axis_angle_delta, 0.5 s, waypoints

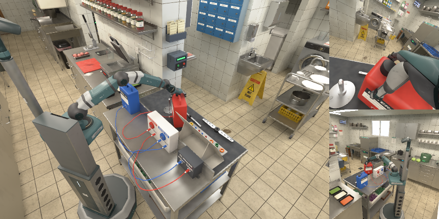R 672 -478 233, 25 10 -96, 52 -85 4, 96, tips 13 -7 123, 22 116 117, 6 114 122. Base. Camera -554 -803 1138, 72 26 -64, 34 -94 1

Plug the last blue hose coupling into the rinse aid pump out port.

position: -1.9 2.4 -0.7; rotation: -0.16 0.71 0.69 5.9; gripper: 9.1; thumb: 0.4 3.2 0.2; index: -0.2 -3.2 0.8; middle: -0.1 -2.2 0.3
base: 0.0 0.0 0.1
